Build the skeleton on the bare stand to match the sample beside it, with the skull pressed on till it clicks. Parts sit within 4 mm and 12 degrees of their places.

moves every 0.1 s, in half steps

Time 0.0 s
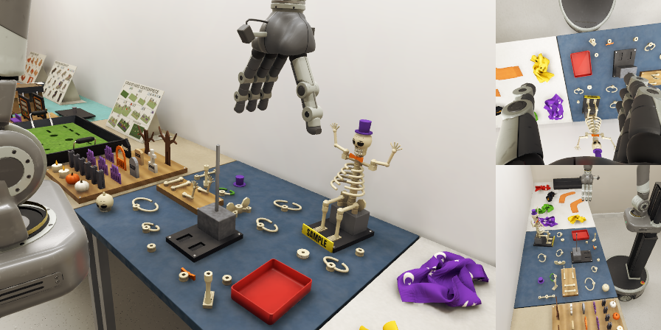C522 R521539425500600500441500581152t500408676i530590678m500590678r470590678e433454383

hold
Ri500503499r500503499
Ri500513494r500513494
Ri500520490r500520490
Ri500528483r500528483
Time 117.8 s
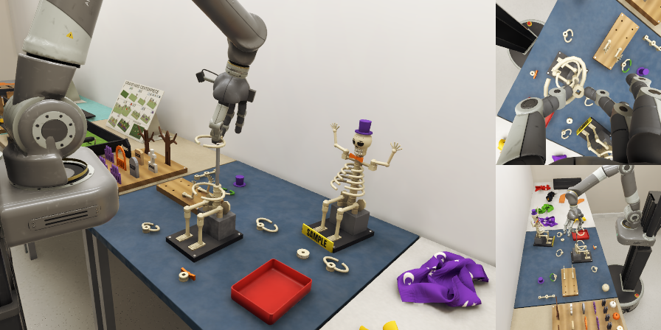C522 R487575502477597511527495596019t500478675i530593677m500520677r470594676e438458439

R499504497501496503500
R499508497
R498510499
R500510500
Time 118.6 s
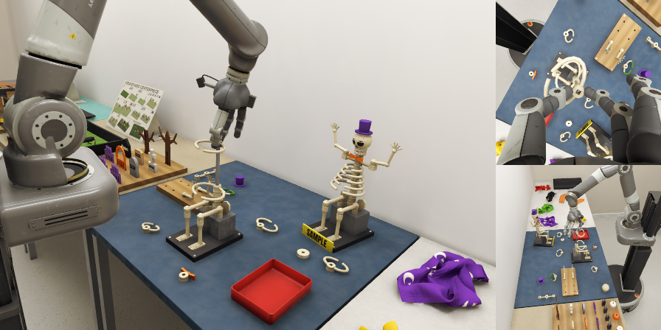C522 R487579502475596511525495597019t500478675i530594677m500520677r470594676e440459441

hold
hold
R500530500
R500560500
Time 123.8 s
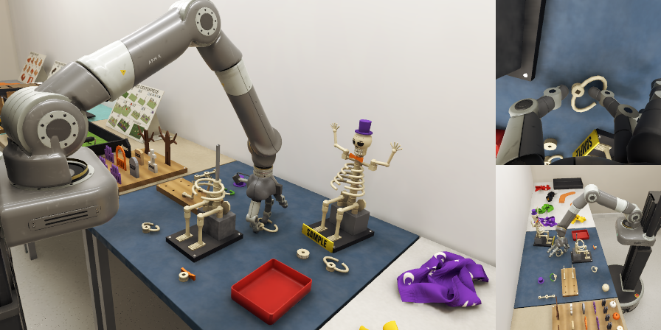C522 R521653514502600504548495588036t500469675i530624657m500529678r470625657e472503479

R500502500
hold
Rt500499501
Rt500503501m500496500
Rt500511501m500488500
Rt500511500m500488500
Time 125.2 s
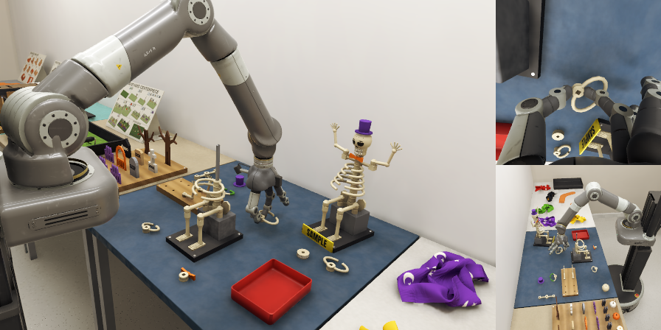C522 R521645514503600504555495583018t500478675i530613666m500519677r470612668e467497479

R495424502500556500500i500492505
R493430501500558500500i500492505
R496434500499558502500i500492505r500497502
R494436499499556502500i500493504r500496503
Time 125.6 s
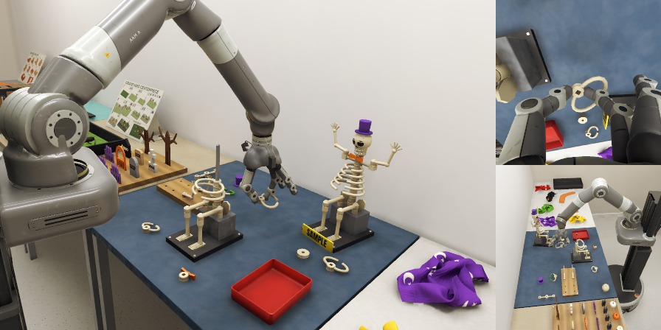C522 R520627514505600503588494547018t500478675i530603673m500519677r470608670e455487479

R493436501499556502500
R493434501498556499500r500499500
R493434501498556499500r500502498
R491436500499558502500
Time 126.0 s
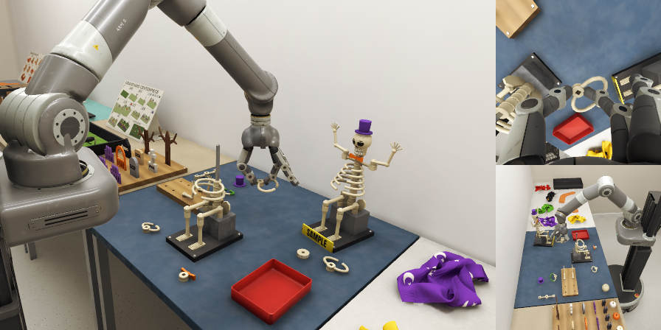C522 R518612514506600501600494504018t500478675i530598675m500519677r470602674e445482480

R491436500499558502500
R489436499500556500500
R487436500500556500500
R484436496499556502500
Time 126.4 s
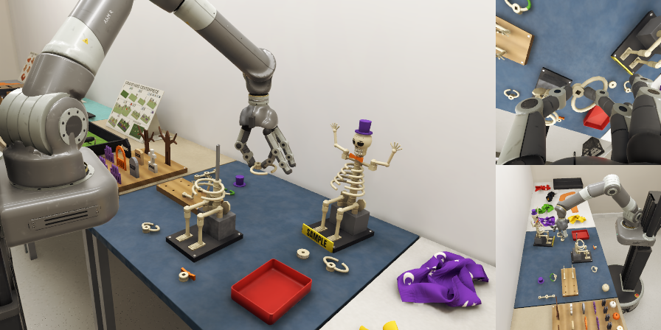C522 R516597514505600499592495460018t500478675i530598675m500519677r470601674e436477479

R482438495497556501500e459490501
R479440493497556501500e459490501
R474442493499558502500e462488495
R473444488499558502500
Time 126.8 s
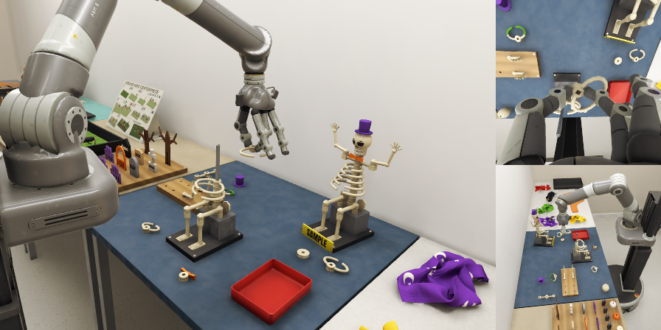C522 R511584513504600497565495424018t500478675i530598675m500519677r470601674e426474478

R467448485499556502500
R461452484499556502500
R456456481497556501500
R453460477497556501500
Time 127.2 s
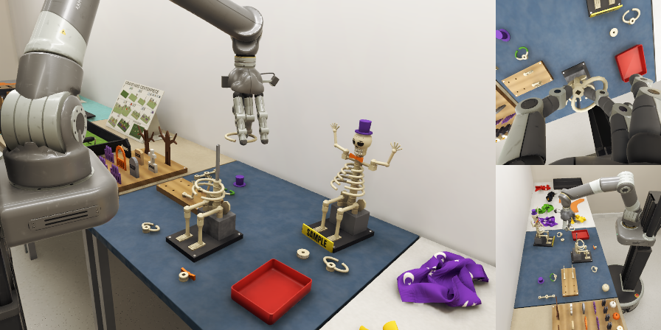C522 R502572509502600496526496403018t500478675i530598675m500519677r470601674e416470473

R449466477499556502500
R444474472499556502500
R443500471497550501500e447496489
R450528475497538501500
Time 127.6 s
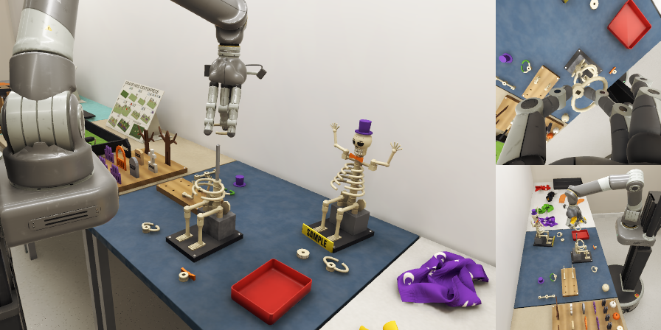C522 R490567503500600496483496401018t500478675i530598675m500519677r470601674e405466468

R471544487497520501500
R491542495
R499524497
R501506498500500500500
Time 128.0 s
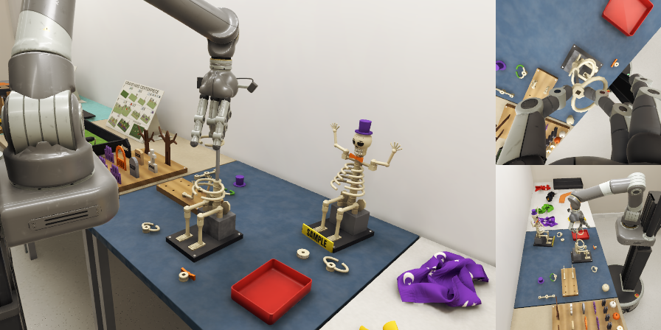C522 R486576502499600495474495403018t500478675i530598675m500519677r470601674e402468471

R498500499
R500500500
hold
R501504503498498504500
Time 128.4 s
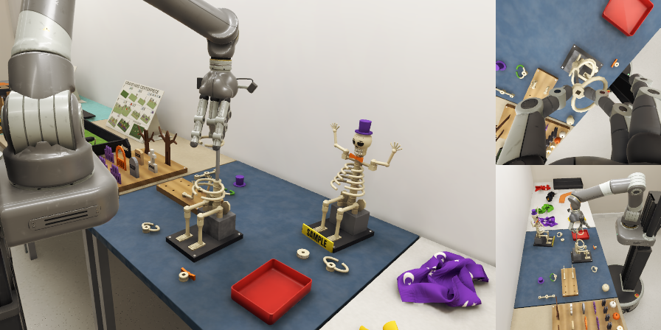C522 R486576502499600495474495404018t500478675i530598675m500519677r470601674e402468471

R501506503499496506500
R503508504
R502506501
R500506500
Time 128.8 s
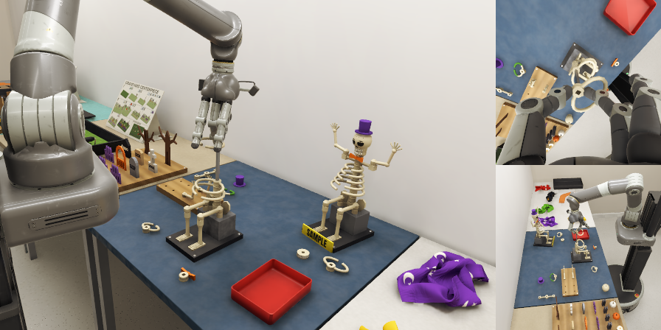C522 R486577502496600495476494403018t500478675i530598675m500519677r470601674e404469473

R500508500
R500508500
R501508498
R500508500
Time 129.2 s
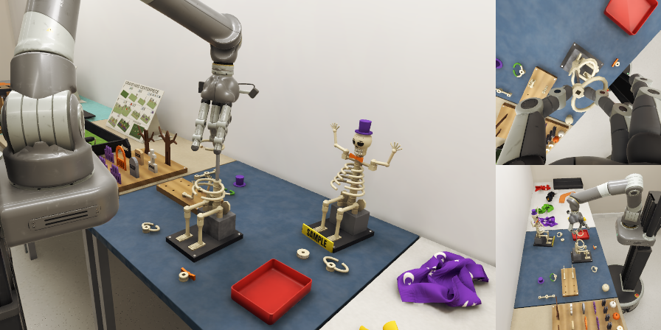C522 R486579502496600495476494403018t500478675i530598675m500519677r470601674e404470474

R500508500
hold
hold
hold
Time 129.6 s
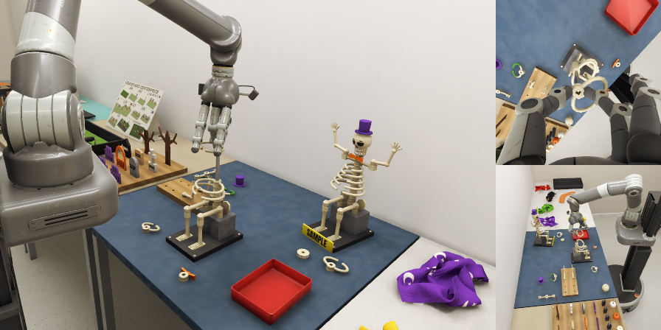C522 R486580502496600495476494403018t500478675i530598675m500519677r470601674e405470474

R500524500
R500552500
R502568501
R500570500
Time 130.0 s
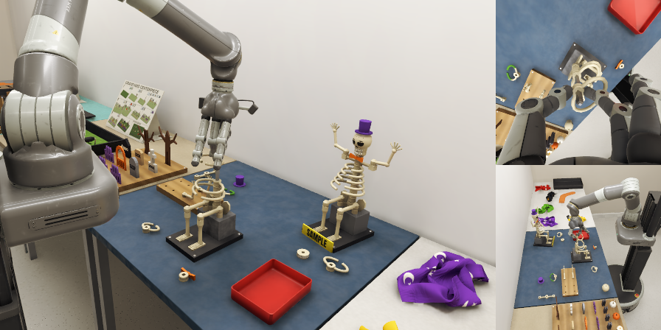C522 R486592502496600494476494403018t500478675i530598675m500519677r470601674e406474479

R501570498
R500564500
R500548500
R500530500
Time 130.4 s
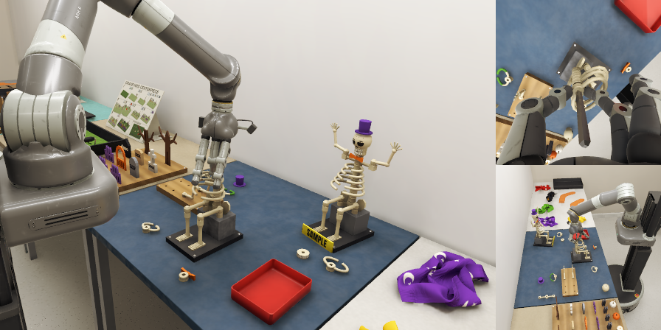C522 R486604502496600494476494403018t500478675i530598675m500519677r470601674e409480486

R501514498
hold
hold
R500500500t500510497m500483494r500505497
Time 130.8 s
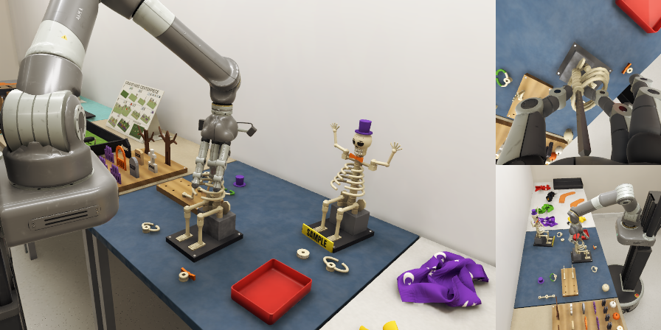C522 R486605502496600495476494403018t500478675i530598675m500519677r470601674e410481487

Rt500503499m500494498r500502499
Rt500499500m500501500r500501500
Rt500498500m500502500r500499500
Rt500497500m500503500
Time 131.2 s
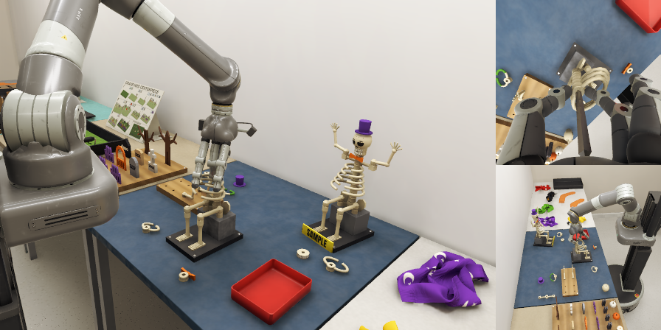C522 R486606502496600495476494403022t500477675i530598675m500521678r470601674e410481487

Rt500496500m500503500
Rt500493500i500513492m500506500r500512493
Rt500495500i500519488r500516489
Ri500520487r500517487
